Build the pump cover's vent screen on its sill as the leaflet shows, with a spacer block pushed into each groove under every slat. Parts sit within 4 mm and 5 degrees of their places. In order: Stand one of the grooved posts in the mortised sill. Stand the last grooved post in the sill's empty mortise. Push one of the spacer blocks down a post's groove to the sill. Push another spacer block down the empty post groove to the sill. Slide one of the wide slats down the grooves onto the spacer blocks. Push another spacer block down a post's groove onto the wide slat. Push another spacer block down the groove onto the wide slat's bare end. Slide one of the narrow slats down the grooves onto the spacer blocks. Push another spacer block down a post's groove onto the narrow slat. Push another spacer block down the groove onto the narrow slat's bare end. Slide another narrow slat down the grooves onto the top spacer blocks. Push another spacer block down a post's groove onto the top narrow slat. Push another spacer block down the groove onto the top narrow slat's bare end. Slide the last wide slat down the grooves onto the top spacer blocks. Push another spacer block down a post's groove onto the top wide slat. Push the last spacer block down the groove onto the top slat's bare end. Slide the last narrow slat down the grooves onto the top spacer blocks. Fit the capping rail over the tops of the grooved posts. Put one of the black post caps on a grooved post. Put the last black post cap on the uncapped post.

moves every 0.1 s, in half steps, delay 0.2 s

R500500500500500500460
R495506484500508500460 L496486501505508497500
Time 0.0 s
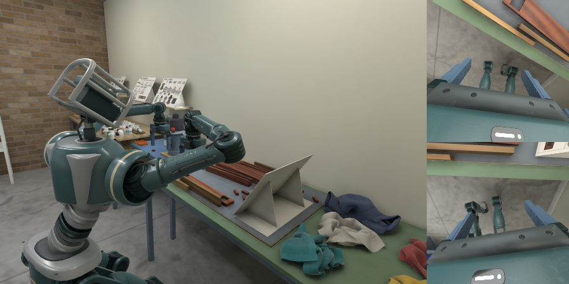C515 R481594487500600499584499446110e515550423 L429593552500600500584500446110e355550552

R486514458500520500460 L489464503511522491500
R489524434500534500462 L478446504517534486500
R499536422502546501500 L472442504521542481500
R516542429502550501500 L467448504521546479500
R528542444500548500500 L461456503518548476500
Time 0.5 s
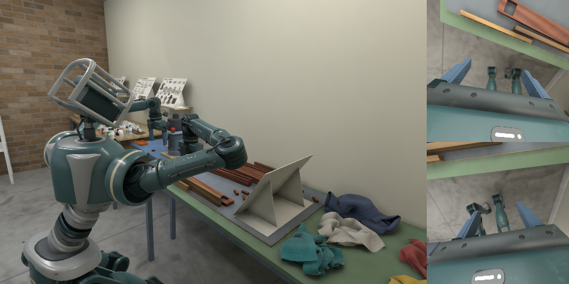C515 R479598477500600500573500431076e516553416 L425585552509599508573500431110e350548552

R533536462500538500500 L455466503516548476500
R529528475500528500500 L454474500514548475500e406528492
R519516487498518499500 L454480498511546472500
L453480498509546471500
L453482498507548471500
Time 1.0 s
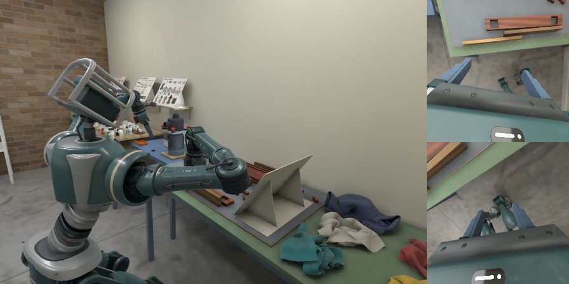C515 R486608465500600501543501410061e517564399 L414575553537592514535500406110e328552551

L453480496503548471500
R500500500 L452480493501548471500
L448482492499546470500
L446492492495548469500
L444506491492548470500
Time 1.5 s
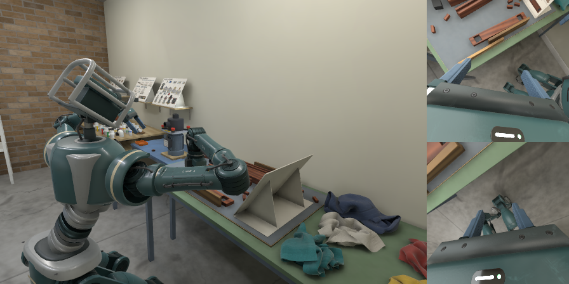C515 R486608465501600500542500409061e517565398 L401569551563577495492500400110e306565545

L447522490491546474500
L451534489489544476500
L461538492490538478500
L472534495493528483500
L484522497495516490500
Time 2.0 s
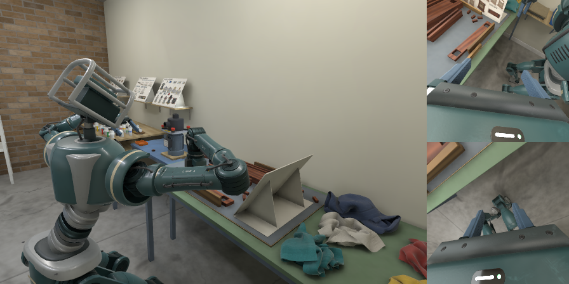C515 R486608465501600500542500409061e517565398 L387574548572557460451500413110e292575535

L494510498
L501502498500502500500
hold
hold
hold
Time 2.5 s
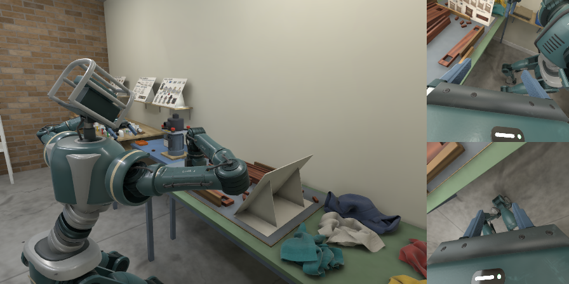C515 R486608465501600500542500409061e517565398 L384577548570551451442501418110e290577533

R500502500 L500502500
R500512500e499508497 L500512500e500508500
R500528500e499524497 L500528500e500524500
R500538500e499538497 L499536502e500538500
R500534500e501536498 L499536502e502536501
R500522500e500524500 L500524500e499524502
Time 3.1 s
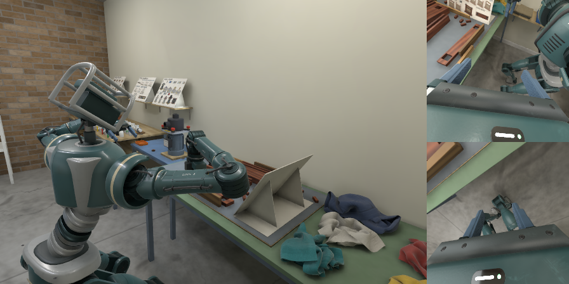C515 R486612465501600500542500409061e517567398 L384582548570551451442501418110e290579533

hold
hold
hold
hold
hold
B505501505
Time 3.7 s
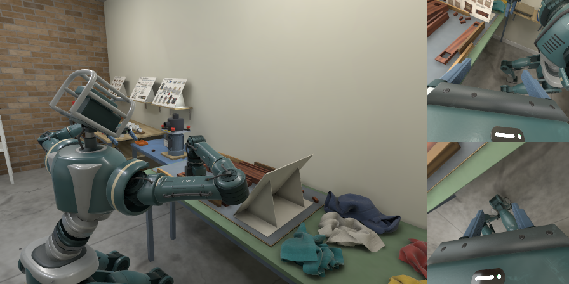C515 R486616465501600500542500409061e517572398 L384586548570551451442501418110e290585533

B514504516
R501500503500500500500 B525508528
B536512539
R499500502 B545515549
B551517557
